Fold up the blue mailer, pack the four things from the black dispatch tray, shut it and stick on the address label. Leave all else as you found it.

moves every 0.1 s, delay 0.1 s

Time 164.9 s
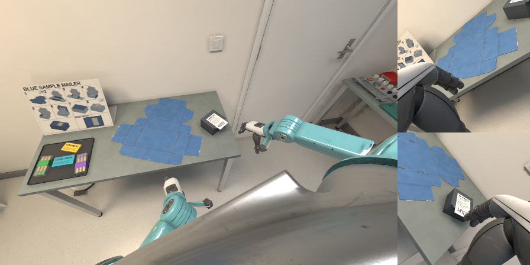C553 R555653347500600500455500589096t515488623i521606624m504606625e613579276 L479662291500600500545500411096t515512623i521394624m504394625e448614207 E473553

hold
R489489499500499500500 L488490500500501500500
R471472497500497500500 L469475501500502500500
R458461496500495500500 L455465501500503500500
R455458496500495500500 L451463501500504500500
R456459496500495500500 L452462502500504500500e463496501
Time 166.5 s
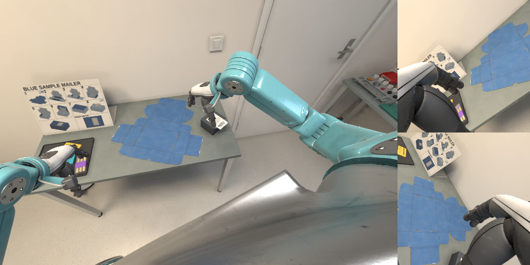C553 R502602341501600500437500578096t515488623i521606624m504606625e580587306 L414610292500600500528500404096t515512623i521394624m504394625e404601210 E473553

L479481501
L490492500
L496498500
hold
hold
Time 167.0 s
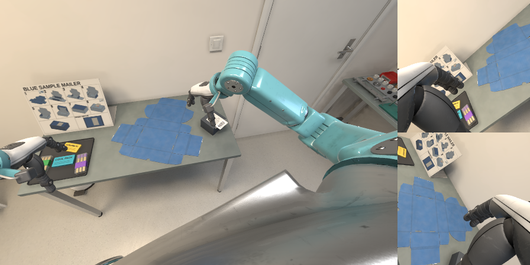C553 R502602341500600500437500578096t515488623i521606624m504606625e580587306 L405603292500600500526500403096t515512623i521394624m504394625e397596212 E473553

hold
R500503500 L501503500
R500507500e500507500 L500507500e499506499
R500512500e499513501 L500512500e498511500
R499516500e499517501 L500516500e497516500
R499518501e500519501 L500519500e498518500
R500522500e501522499 L500523500e499521499
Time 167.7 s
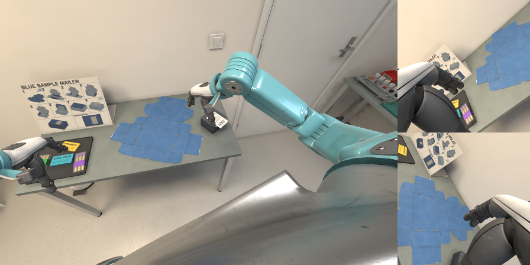C553 R502603341500600500437500578096t515488623i521606624m504606625e580588306 L406603292500600500526500403096t515512623i521394624m504394625e396596211 E473553

R500526500e502524498 L500526500e500522497
R500526500e501523498 L500525500e499522498
R500523500e501522500 L500522500e499521500
R500520500e500521501 L500521500e498521501
R500522500e500522500 L500522500e499521500
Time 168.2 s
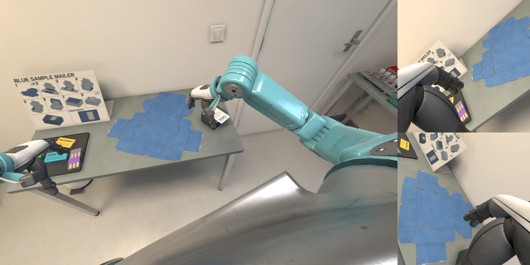C553 R502604340500600500437500578096t515488623i521606624m504606625e581588305 L406605291500600500526500403096t515512623i521394624m504394625e396596209 E473553

R500521500e500521500 L500521500e499521500
R500519500e500520501 L500519500e498520501
R500520501e500521501 L500520500e498520501
R500521501e500521501 L500521500e498521501
R500522500e500522501 L500522500e499521500
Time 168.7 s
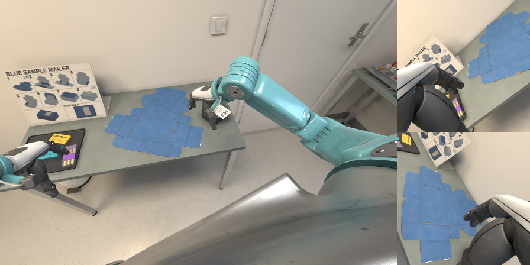C553 R503605339500600500437500578096t515488623i521606624m504606625e581590304 L407605290500600500526500403096t515512623i521394624m504394625e396597208 E473553

R500520500e500521501 L500521500e498521501
R500520500e500521502 L500520500e498521502
R500521500e500521502 L500520500e498521502
R500522500e500522501 L500522500e498521501
R500521500e500522502 L500521500e498521501
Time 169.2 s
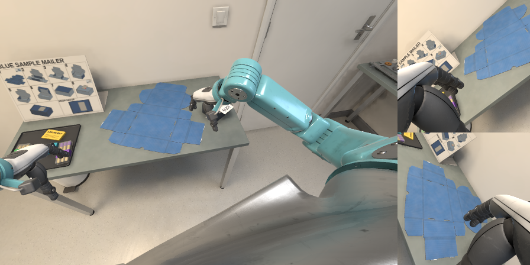C553 R503604337500600500437500578096t515488623i521606624m504606625e582589303 L408604288500600500526500403096t515512623i521394624m504394625e396596207 E473553

R500521500e500522502 L500521500e498521502
R500522500e500522501 L499522501e498522501
R500522500499500500500e500522501 L500522500e498522501
R500520500e500521502 L500520500e498521502
R500520500e500521502 L500520500e498520501
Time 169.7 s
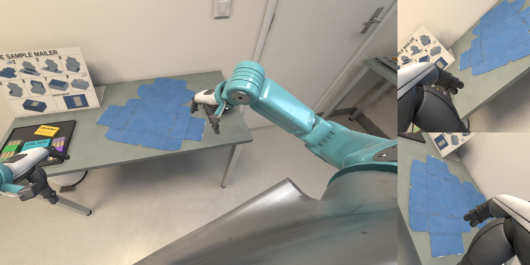C553 R505605335500600499437501578096t515488623i521606624m504606625e583590301 L409605286500600500526500403096t515512623i521394624m504394625e397597205 E473553

R500520500e501521502 L500520500e497520501
R500521500e501521502 L500521500e497521501
R500520500e500521502 L500520500e497521502
R500519500e500521502 L500519500e497520502
R500517500e500520503 L500517500e496519503
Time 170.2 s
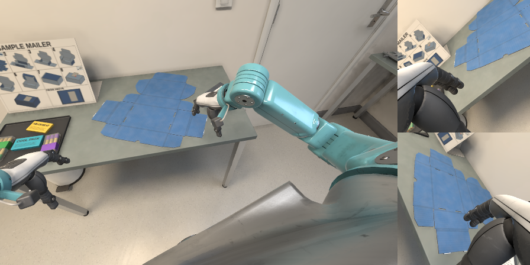C553 R506604332500600499437501578096t515488623i521606624m504606625e585589300 L410604283500600500526500403096t515512623i521394624m504394625e397596202 E473553

R500513500e499519506 L500513500e495519506
R500509500e499514504 L500509500e496513504
R500504500501500500500e500506501 Le498505501
hold
hold
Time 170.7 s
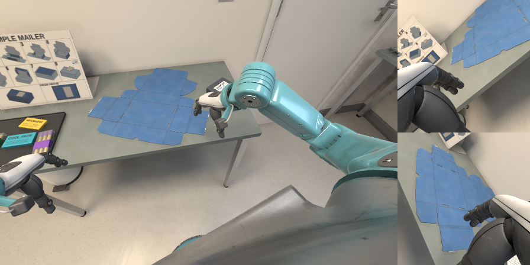C553 R508602329500600500437500578096t515488623i521606624m504606625e586589299 L412602281500600500526500403096t515512623i521394624m504394625e396595201 E473553

hold
hold
hold
E512499
E539498
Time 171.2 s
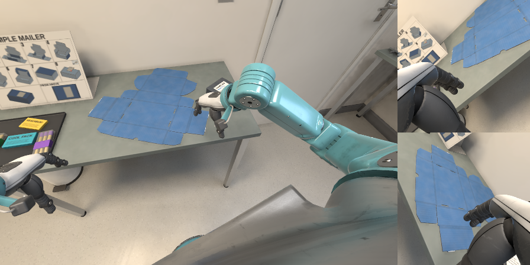C553 R509602329500600500438500579096t515488623i521606624m504606625e586589298 L412602282500600500525500403096t515512623i521394624m504394625e396595203 E474553

E569497
E589496
E588496
E565497
hold
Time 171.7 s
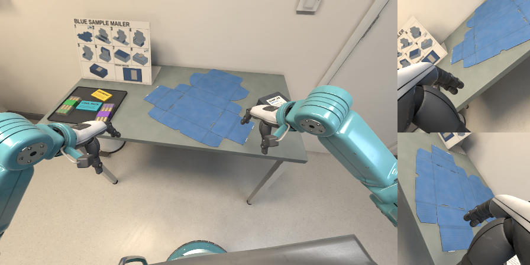C552 R546603319500600500471500596096t515488623i521606624m504606625e607589261 L438603309500600500488500401096t515512623i521394624m504394625e394596242 E495552

hold
hold
hold
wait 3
B502502498
B506507492
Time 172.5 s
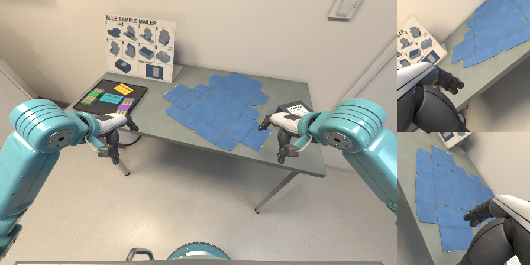C552 R553603315500600500479500598096t515488623i521606624m504606625e609590252 L445603314500600500480500402096t515512623i521394624m504394625e396596250 E500552

B513513484
B520520475
B526526468
B531532461
B535536456
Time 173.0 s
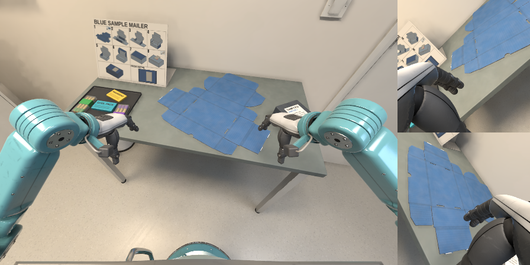C552 R553603315500600500479500598096t515488623i521606624m504606625e608590252 L445603314500600500480500402096t515512623i521394624m504394625e394596254 E500552

B540539451
B544542446
B546545443
B547547441
B548547440
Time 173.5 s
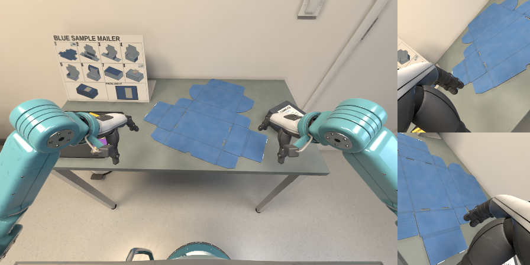C552 R553603315500600500479500598096t515488623i521606624m504606625e609590252 L445603314500600500480500402096t515512623i521394624m504394625e396596250 E500552

B549547441
B547546442
L500500500 B545543444
B542541448
B538538453
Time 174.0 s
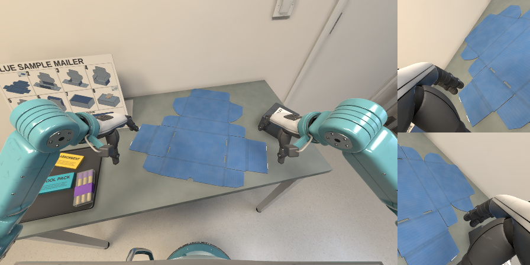C552 R553603315500600500479500598096t515488623i521606624m504606625e608590252 L446603314500600500480500402096t515512623i521394624m504394625e395596255 E500552

R500500500 B533533459
B528528465
B522523471
B516517479
B510510487
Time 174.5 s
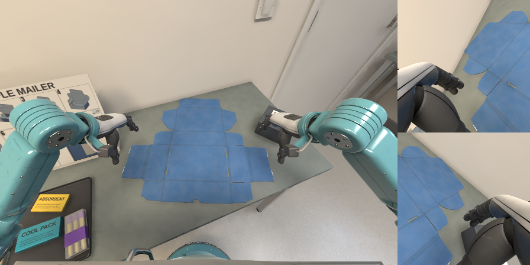C552 R553603314500600500479500598096t515488623i521606624m504606625e609590252 L445603314500600500480500402096t515512623i521394624m504394625e396596250 E500552

hold
hold
hold
hold
hold
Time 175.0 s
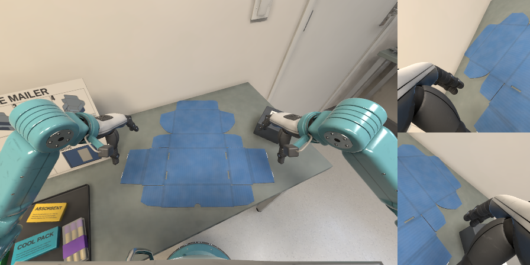C552 R553603315500600500479500598096t515488623i521606624m504606625e609590252 L445603314500600500480500402096t515512623i521394624m504394625e396596250 E500552

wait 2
Lm500501500
Li498500500m500515500
Li496500500m500547485
Li495500500m501556465
Li496500500m502544453
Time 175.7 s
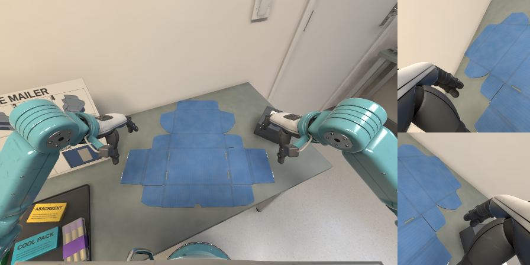C552 R553603315500600500479500598096t515488623i521606624m504606625e609590252 L445603314500600500480500402094t515512623i519394624m504412624e396596250 E500552

Lm502520463
hold
hold
Lm500500498
Rm500499500
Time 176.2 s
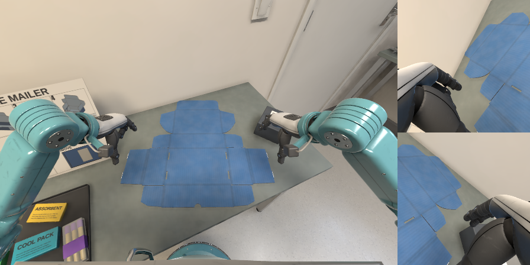C552 R553603315500600500479500598096t515488623i521606624m504606625e609590252 L445603314500600500480500402072t515512623i516395624m506457575e396596250 E500552

Ri498500500m500485500
Ri496500500m500453485
Ri495500500m501444465
Ri496500500m502456453
Rm502480463
hold
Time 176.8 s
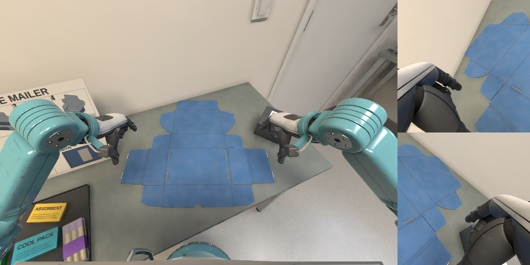C552 R553603315500600500479500598074t515488623i516605624m505549594e609590252 L445603314500600500480500402072t515512623i516395624m506456575e396596250 E500552

hold
Rm500500498
R497505505500492500500t500505501i500490501 L508505501500508500500t500495501i500510501
R493515514501478501500t500511502i500484501 L521515503500522500500t500489501i500516500
R490522520502469502500t500512501i500484497 L530522505500531500500t500489501i500516497
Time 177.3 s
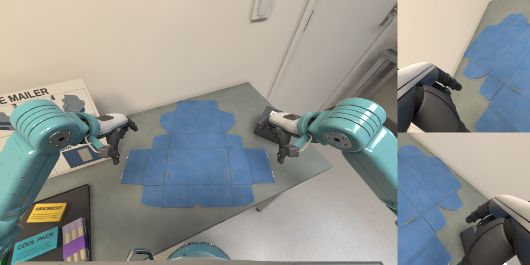C552 R553603315500600500475500597070t515489623i516603624m506543575e609589252 L447604314500600500475500403070t515511623i516397624m506456575e396596250 E500552

R490524522502466503500t500511499i500487489 L533523506500534500500t500489500i500513490
R489523523502465503500t500510494i501488483 L534523505500536499500t500490495i500512484
R489524523502465503500t500511488i500494490 L534524505500536499500t500488488i500506490
R489524524503465503500t500512484i500497493 L534524505500535499500t500488483i500503492
R489525524503465503500t501509493i500498498m500500499 L535525505500535499500t501490492i500502498m500500499
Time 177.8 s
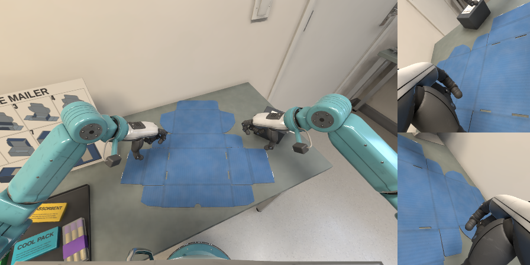C552 R546617328495600501420495559037t516510617i516579610m506544575e607587259 L466617317499600499420499441037t516490617i516421610m506456575e401595258 E500552

R490528525502466502500t500508501i501490495m500500497 L535529506501534499500t500492502i502509495m500500497
R491533527502467501500t500501497i500500498m500500499 L534534507501530499500t500499498i500500499m500500499
R493538528502473501500t500500495i500502500m500500501 L532541507500523499500t500501495m500500501
R498544527502485501500t500498495 L527547507500512500500t500502494
R502539520501494500500t500499498m500500501 L518543506501504500500t500501497m500500501
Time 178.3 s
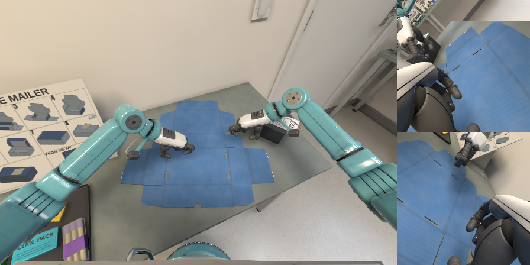C552 R541635342490600500401490507029t516517608i516577607m506544574e588586278 L484636321500600499401500489029t516484609i516423607m506456574e416597267 E500552

R503521510t500500499 L508530503
R502506503t500500499 L501519501
L500514499
L499512499
Lt499500500
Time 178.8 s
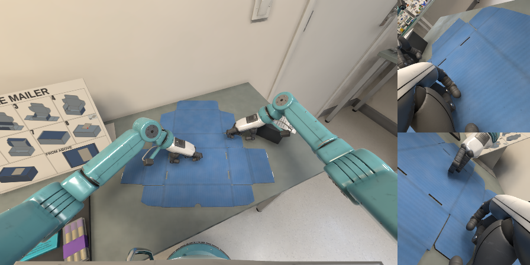C552 R542642346490600500401490504029t516516607i516578608m506544574e584585281 L487647323500600501400500490030t517484607i516422607m506456574e419599267 E500552

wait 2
Li500501501
hold
Lt498501500
R501501502
hold
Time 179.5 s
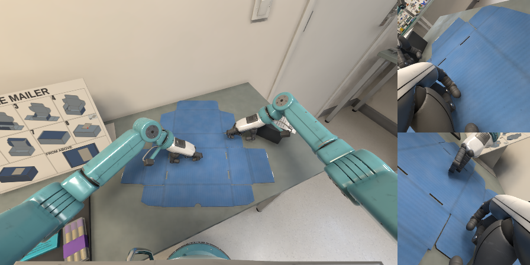C552 R542643346491600501401491504029t516516607i516578608m506544574e584585281 L487647323500600501400500490030t517484607i516422607m506456574e419599268 E500552

hold
hold
R499509501 L499514499
R498516501 L499515499
R496512501
R495505502
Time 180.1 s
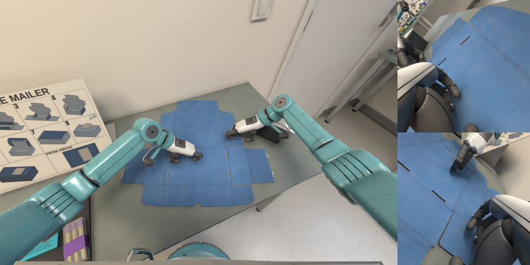C552 R542646346490600500401490504029t516516607i516578608m506544574e582585282 L487647323500600501401500490030t516484607i516422607m506456574e419599268 E500552

R494502501
R494501501 Lt498501501
R496498502 Li500500502
R498496502 Lt497501501
R499493502
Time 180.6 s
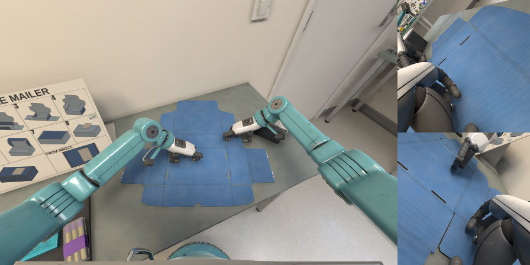C552 R539646346491600501401491505030t516515607i516578608m506544574e581586282 L487647323500600501401500490030t517484607i516423607m506456574e419599268 E500552

R498492501
R497489501 Lt497500500
R496487502
R493484502t500502499 Li500499501
R490483501t499502499
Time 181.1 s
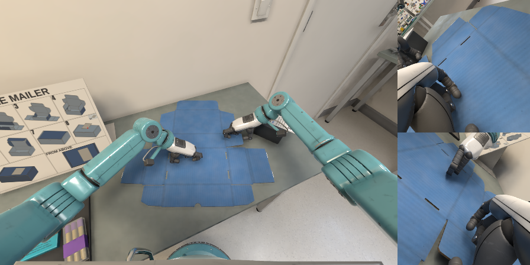C552 R538641346491600501401491505031t516515607i516578608m506544574e583585281 L487647323500600501401500490030t516485607i516423607m506456574e419599268 E500552

R488483501t500501500 Li499498501
R485484502t500499500 Lt496500500
R480486502
R478489502
R477493501
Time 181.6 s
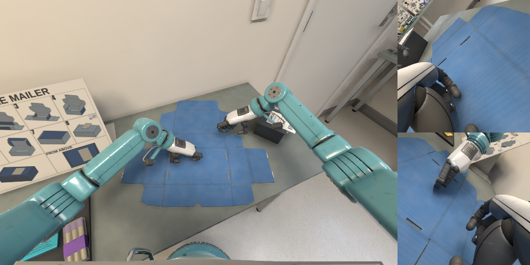C552 R529631346491600501401491504029t516516607i516578608m506544574e581584283 L487647323500600501401500490030t516484607i516422607m506456574e419599268 E500552

R476497501 Lt497500501
R475501502
R476505502
R478510501
R479513502
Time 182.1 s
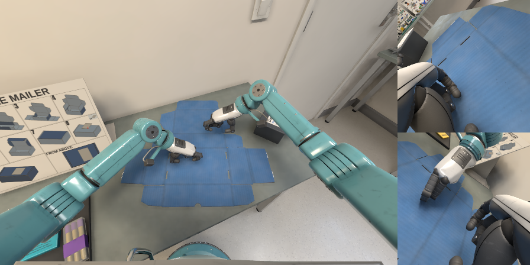C552 R516631346491600500401491504030t516516607i516578608m506544574e574585285 L487647323500600501401500490030t516484607i516422607m506456574e419599268 E500552

R482516502
R484518502 Li499498502
R488520501 Lt496500501
R491519501
R494517501
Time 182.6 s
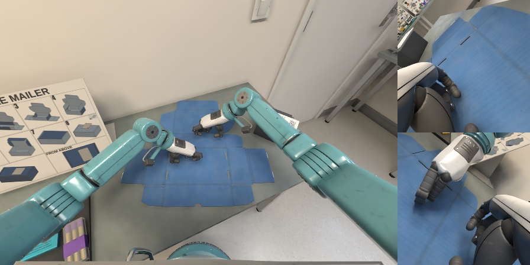C552 R508639346491600500401491505030t516516607i516578608m506544574e566586285 L487647323500600501401500490030t516484607i516422607m506456574e419599268 E500552

R496515502
R499510502
hold
hold
hold
hold
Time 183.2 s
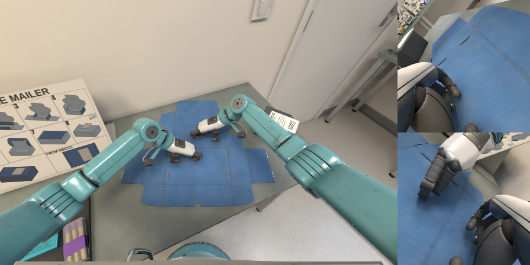C552 R506644346491600501401491504030t516516607i516578608m506544574e563586285 L487647323500600501401500490030t516484607i516422607m506456574e419599268 E500552

R500502502
hold
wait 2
R523493502
R546486502
R558490502 Lt496501500
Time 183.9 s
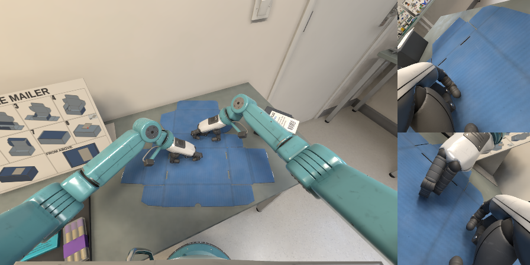C552 R513642346491600501401491505030t516516607i516578608m506544574e571587284 L487647323500600501401500490029t516484607i516422607m506456574e419599268 E500552

R559498502
R557508502
R551516502 Lt496501501
R530519502
R509517502
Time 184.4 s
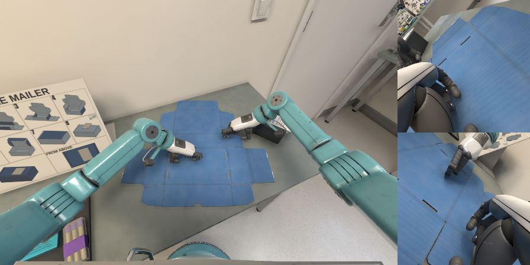C552 R541644346490600501401490505030t516516607i516578608m506544574e582586281 L487647323500600501401500490030t516484607i516423607m506456574e419599268 E500552

R497511502
R494505502
R493501501
R494501501
hold
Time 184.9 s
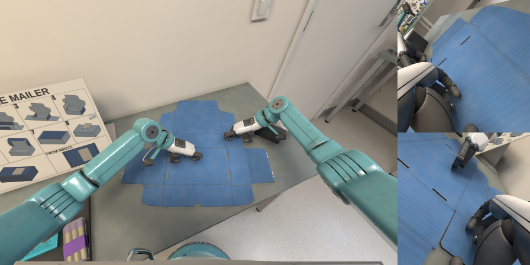C552 R539647346491600501401490504030t516516607i516578608m506544574e580586282 L487647323500600501401500490030t516484607i516423607m506456574e419599268 E500552

hold
R498500502
R498498502 Li499497502
R499497502t500501500
R499496502
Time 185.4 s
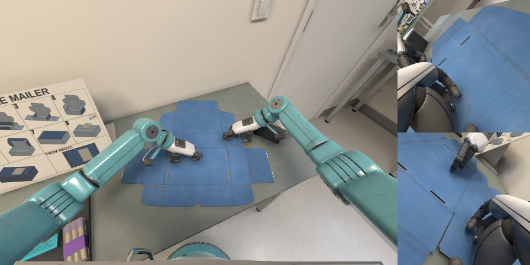C552 R539646346491600501401491504031t516515607i516578608m506544574e580586282 L487647323500600501401500490030t516484607i516423607m506456574e419599268 E500552

R498495502
R498493501t499502499 L499516499
R497491501e506497500
R496491501 Li499496502
R497494502t499502499
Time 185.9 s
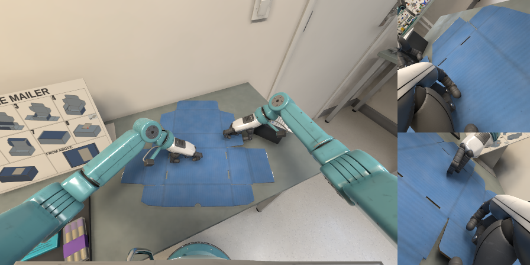C552 R538642346491600501401491505030t516515607i516578608m506544574e582586281 L487647323500600501401500490030t516484607i516423607m506456574e419599268 E500552

hold
hold
Rt499502499
R498500502
R497497502
R495494502
